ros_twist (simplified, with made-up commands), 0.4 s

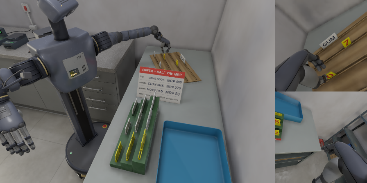R 369 -360 1155, 0 0 -100, 98 -17 0, 96, tips 15 -12 123, 21 106 124, 4 106 125, -13 107 122, -28 104 102. L 155 817 943, 1 2 -100, -61 -79 -2, 15, tips 15 -32 124, 24 -62 126, 7 -62 126, -10 -40 66, -21 -39 59. Base. Camera 884 -344 1641, -51 55 -66, 74 67 -1

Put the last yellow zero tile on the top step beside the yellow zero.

right_twist: {linear: {x: 0.000, y: 0.000, z: 0.000}, angular: {x: 0.00, y: 0.00, z: 0.00}}
right_gripper: {position: 0.096}
right_thumb: {thumb_x: 0.000, thumb_y: 0.000, thumb_z: 0.000}
right_index: {index_x: 0.000, index_y: 0.000, index_z: 0.000}
right_middle: {middle_x: 0.000, middle_y: 0.000, middle_z: 0.000}
right_ring: {ring_x: 0.000, ring_y: 0.000, ring_z: 0.000}
right_little: {little_x: 0.000, little_y: 0.000, little_z: 0.000}
left_twist: {linear: {x: 0.002, y: 0.000, z: -0.069}, angular: {x: 0.00, y: 0.00, z: 0.00}}
left_gripper: {position: 0.016}
left_thumb: {thumb_x: 0.000, thumb_y: 0.000, thumb_z: 0.000}
left_index: {index_x: 0.000, index_y: 0.000, index_z: 0.000}
left_middle: {middle_x: 0.000, middle_y: 0.000, middle_z: 0.000}
left_ring: {ring_x: 0.000, ring_y: 0.000, ring_z: 0.000}
left_little: {little_x: 0.000, little_y: 0.000, little_z: 0.000}
cmd_vel: {linear: {x: 0.000, y: 0.000}, angular: {z: 0.000}}
